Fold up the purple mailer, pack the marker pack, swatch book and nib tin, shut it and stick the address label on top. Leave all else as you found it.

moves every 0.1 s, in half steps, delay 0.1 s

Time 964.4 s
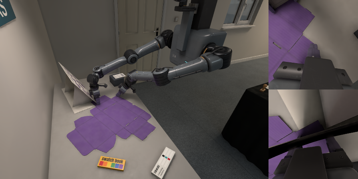C533 R426687490502600504454498589073e497602528 L466686512442580514524501597000e545601443

hold
hold
hold
hold
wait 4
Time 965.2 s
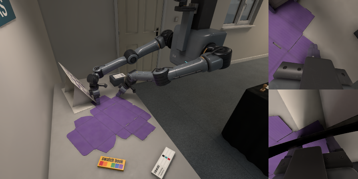C533 R426687490502600504454498589073e496602528 L466686512442580514524501597000e545601443

hold
hold
hold
hold
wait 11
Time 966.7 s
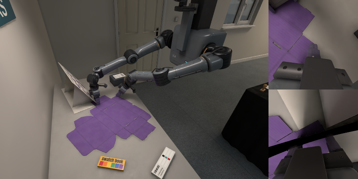C533 R426687490502600503453498588072e496602528 L466686512442580514524501597000e545601443

hold
hold
hold
hold
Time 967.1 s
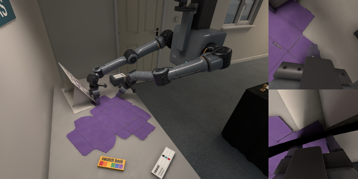C533 R426687490502600503454498589073e497602528 L466686512442580514524501597000e545601443

hold
hold
hold
hold
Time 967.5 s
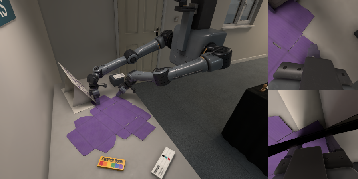C533 R426687490501600503453498588073e497603529 L466686512442580514524501597000e545601443

hold
hold
hold
hold
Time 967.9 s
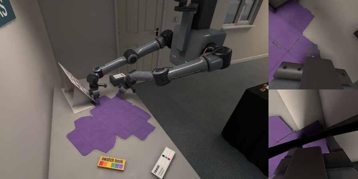C533 R426686490502600503454498589072e496602528 L466686512442580514524501597000e545601443

hold
hold
hold
hold
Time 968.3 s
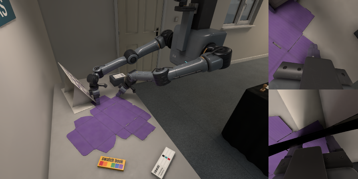C533 R426687490501600503454498589073e497602528 L466686512442580514524501597000e545601443

hold
hold
hold
hold
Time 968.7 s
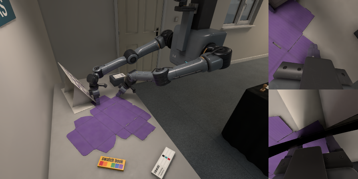C533 R426686490502600503454498589072e496602528 L466686512442580514524501597000e545601443

hold
hold
hold
hold
hold
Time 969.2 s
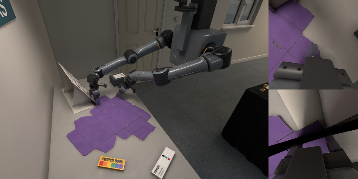C533 R426687490501600503453498588073e497603528 L466686512442580514524501597000e545601443

hold
hold
hold
R503504494492496502490 L522526502
R511506499 L516516501
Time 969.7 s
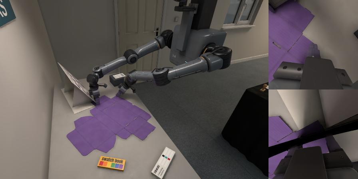C533 R426686489501600503454498589072e496602528 L466686512442580514524501597000e545601443

R512506501 L512506501
R509506500498496501478 L505496497
R504504498 L493490479
R501502497 L483486459
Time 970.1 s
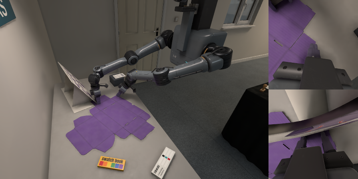C533 R428687489500600501452499588047e497605531 L467686512445582514526500597000e545601443

R502500490 L481492451500500496500
R507502487 L486502456498500492500
R507502492 L492506472
R504502495 L498506492
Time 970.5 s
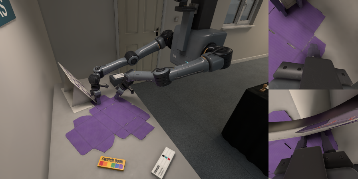C533 R429687487500600500452500587047e497606530 L463684502448584514525500597000e544599438

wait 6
L500502500
hold
L501502502
hold
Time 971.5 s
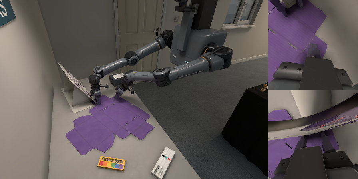C533 R429687487500600500452500587047e497606530 L463685501448584514525500597000e544599438

L500502500
hold
hold
hold
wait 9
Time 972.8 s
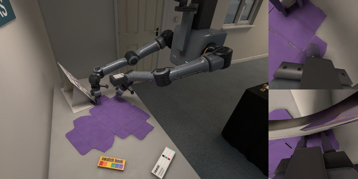C533 R429687487500600500452500587047e498606530 L463685502448584514525500597000e544599438

hold
hold
hold
hold
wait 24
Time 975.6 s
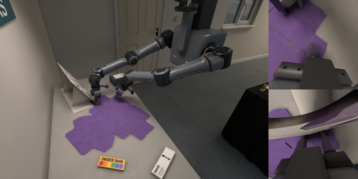C533 R429687487500600500452500587047e498606530 L463685502448584514526500597000e544599438

hold
hold
hold
hold
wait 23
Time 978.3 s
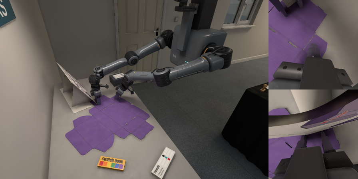C533 R429687487500600500452500587047e498606530 L463685502448584514526500597000e544599438

hold
R498500501500502500500
R490498507500506500500 L500504500
R482494514500508500500 L500510500
R484494513 L500512500
R492500506 L500510500
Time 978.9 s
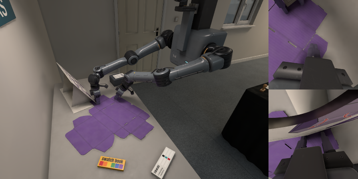C533 R427687489500600500455500589047e497604530 L463686502448584514526500597000e545600438

R495502503 L500516500
R495500503 L502520499
R493500504 L502522499
R491500505e501504497 L504526498
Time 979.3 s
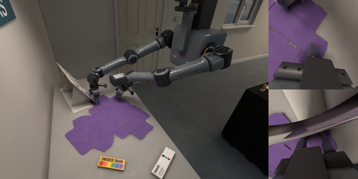C533 R426687489501600500455500589048e496603530 L463686502448584514526500597000e545600438

R488498502e502506499 L504526500
R485500501e501500497
R482500500e501496493
R484500499
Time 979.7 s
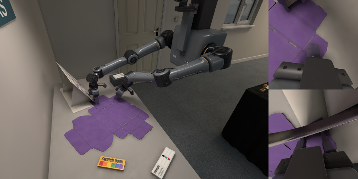C533 R425686489501600501455500589049e497603529 L462686502447583514525500597000e545601438

hold
R490502498
hold
hold
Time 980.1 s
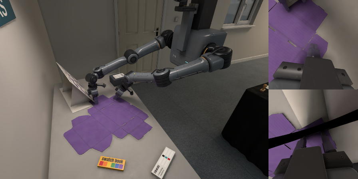C533 R423686490502600502455499589050e496602528 L461686502446583514525501597000e545601438

hold
hold
hold
hold
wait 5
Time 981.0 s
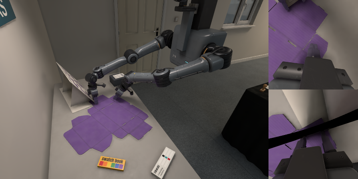C533 R423686489502600502456499590050e496602528 L461686502446583514525501597000e545601438

hold
hold
hold
hold
hold
hold
hold
R494506501
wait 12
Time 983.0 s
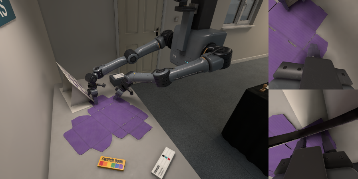C533 R423686489502600502456499590050e496602528 L461686502445583514525501597000e545601438

hold
hold
hold
hold
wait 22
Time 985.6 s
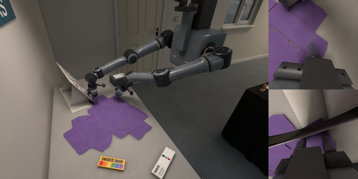C533 R423686489501600501456499590050e496602528 L461686502445583514525501597000e545601438

hold
hold
hold
hold
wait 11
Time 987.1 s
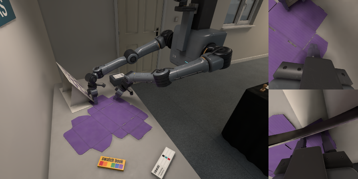C533 R423686489501600501456499590050e496602528 L461686502445583514525501597000e545601438

hold
hold
hold
hold
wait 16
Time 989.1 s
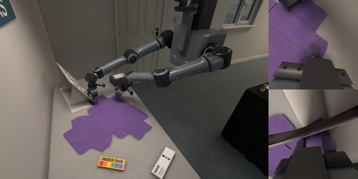C533 R423686489501600501456499590050e496602528 L461686502445583514525501597000e545601438

hold
hold
hold
hold
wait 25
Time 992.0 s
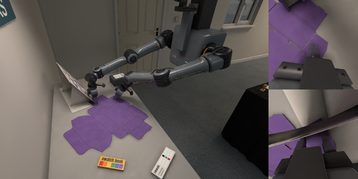C533 R423686489501600501456500590050e496602528 L461686502445583514525501597000e545601438

hold
hold
hold
hold
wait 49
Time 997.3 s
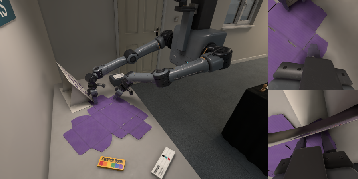C533 R422686489501600501456500590049e496602528 L461686502445583514525501597000e545601438

hold
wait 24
R502502504496500502500e503516510
R504496503497502504500e509534518
R497486499495506512500e518558526
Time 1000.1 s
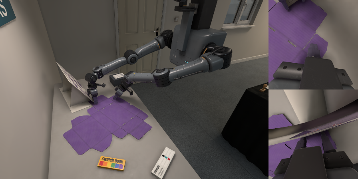C533 R422685489501600500456500590049e497603528 L461686502445583514525501597000e545601439

R490476494491510521500
R483466489489512526500
R479460486488510524500
R481464485491508521500
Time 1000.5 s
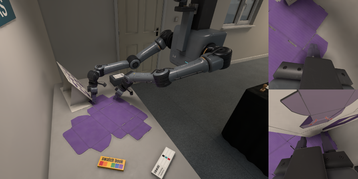C533 R419679487485599495462499593048e501616534 L461686502446583514525501597000e545601438

R482470487492506515500
R492484493
R499498498
hold
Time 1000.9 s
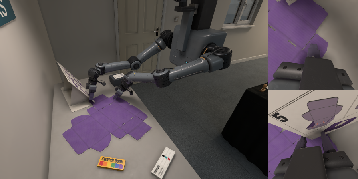C533 R416673485477597492466500594048e503619535 L461686502446583514525501597000e545601438

hold
R502502499
hold
hold
R497502499
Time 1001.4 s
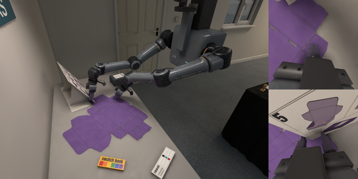C533 R416673485477597492466500594048e503619535 L461686502446583513525501597000e545601438

R492502498
R487504498499500503500
R483502498
R482500496
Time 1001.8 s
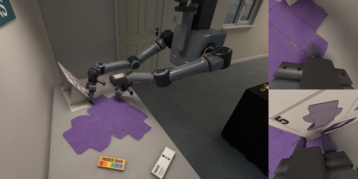C533 R415673485477597492466499594050e502617535 L461686502445583513525501597000e545601438

R481496494
R483492493
R485492492
R485494492
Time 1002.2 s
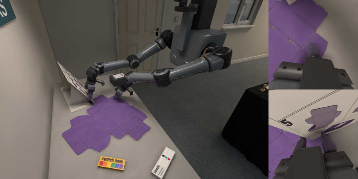C533 R413672485477597493466498594050e501615534 L461686501445582513525501597000e545601438

R485494492
hold
R491502496
hold
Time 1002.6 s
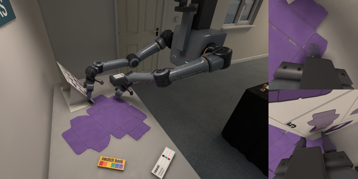C533 R412670484477597494467498594050e500612533 L461686501445582513525501597000e545601438

hold
hold
hold
hold
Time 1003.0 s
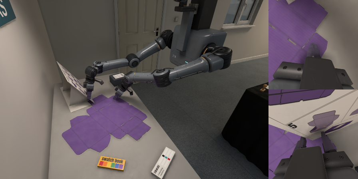C533 R412669484476597493467498594050e500612533 L461686501445582513525501597000e545601438

hold
hold
hold
hold
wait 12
